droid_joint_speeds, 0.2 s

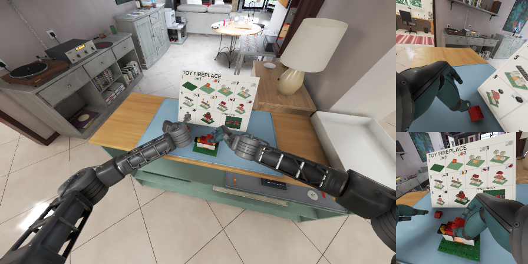R joints 88 31 -103 94 43 -32 113, 628 35 93, 6 69 -72, 100 -9 0, 15, tips 19 24 124, 15 64 125, 6 45 63, -11 43 56. L joints 53 32 -60 93 4 -95 141, 682 233 75, 68 -8 -72, -12 -99 0, 32, tips 15 -14 124, 15 -80 125, 6 -43 74, -10 -40 66. Torso joints 340. Base. Camera 235 16 618, 61 13 -78, 21 -98 0

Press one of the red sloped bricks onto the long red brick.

[-0.10, 0.01, 0.02, 0.01, -0.12, 0.00, 0.05, 1.00, 0.000, 0.000, 0.000, 0.000, 0.000, 0.000, 0.000, 0.000, 0.000, 0.000, 0.000, 0.000, -0.01, 0.01, 0.00, 0.02, 0.00, -0.01, 0.00, 0.66, 0.000, 0.000, 0.000, 0.000, 0.000, 0.000, 0.000, 0.000, 0.000, 0.000, 0.000, 0.000, -0.001, 0.000, 0.000, 0.00]
